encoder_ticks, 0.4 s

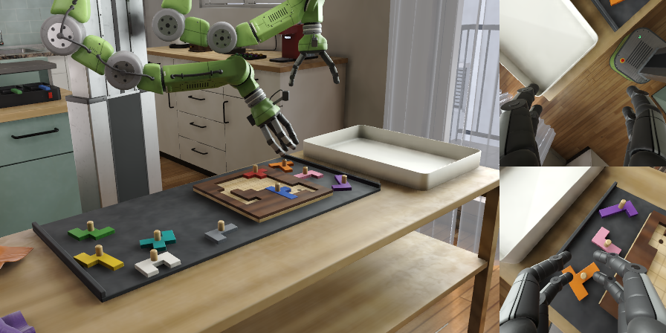R joints -45 -27 71 50 144 72 -82, 478 117 78, 54 20 -82, 35 -94 1, 32, tips 18 -24 147, 18 24 147, -18 24 147, -18 -24 147. L joints 38 -29 92 54 123 153 113, 400 409 216, 9 -7 -99, -85 -52 -4, 126, tips 18 74 147, 18 -74 147, -18 -74 147, -18 74 147. Torso joints 766. Base. Camera 1186 -1064 484, -55 77 -32, 82 58 -2
1533,1737,2852,2612,3683,2870,1117,32,18,-24,147,18,24,147,-18,24,147,-18,-24,147,2477,1716,3098,2658,3448,3788,3328,126,18,74,147,18,-74,147,-18,-74,147,-18,74,147,766,0,0,2048

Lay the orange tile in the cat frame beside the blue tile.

1534,1736,2850,2612,3687,2865,1119,32,18,-24,147,18,24,147,-18,24,147,-18,-24,147,2477,1716,3098,2657,3448,3789,3328,126,18,74,147,18,-74,147,-18,-74,147,-18,74,147,766,0,0,2048
